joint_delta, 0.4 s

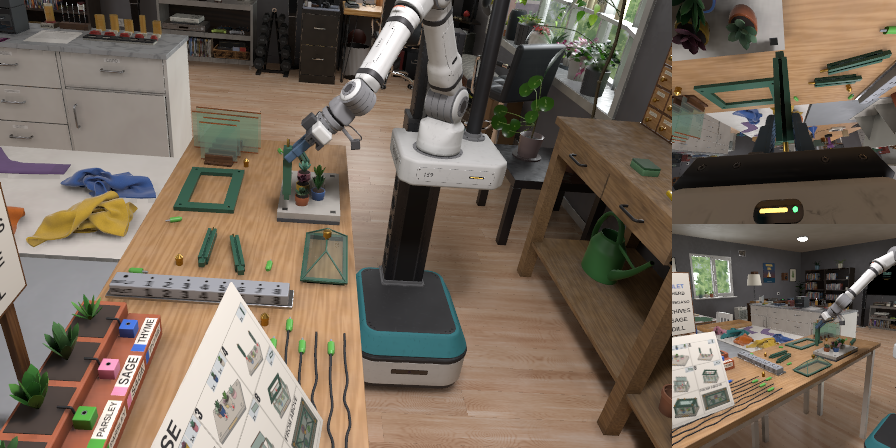R joints 39 26 109 -71 35 -71, 443 -471 192, 0 -70 -71, 100 0 1, 21. Torso joints 534. Base. Camera 1712 -427 733, -86 6 -50, 2 100 8

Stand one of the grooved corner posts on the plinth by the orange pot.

R508519515448486557489 B500500500
